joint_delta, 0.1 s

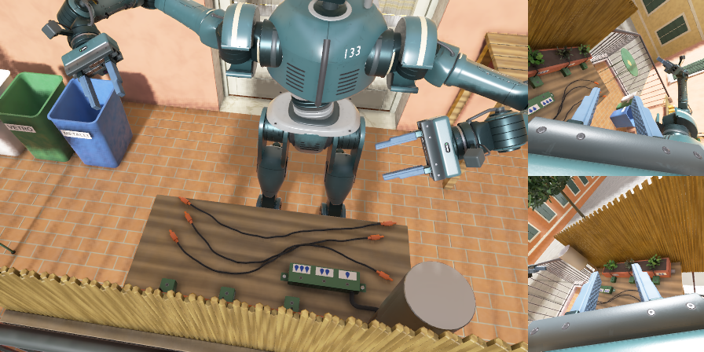R joints 81 123 -62 114 -29 54 -27, 342 -442 494, 78 52 -35, 40 -85 -35, 50. L joints 77 70 -56 118 -45 52 4, 409 131 463, 17 -92 -35, -68 -37 64, 50. Torso joints 487. Base. Camera 880 -37 1043, -57 -8 -82, -14 99 0

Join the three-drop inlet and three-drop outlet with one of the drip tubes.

R490510404555502358516500 L390529485528552364475500 B500500500
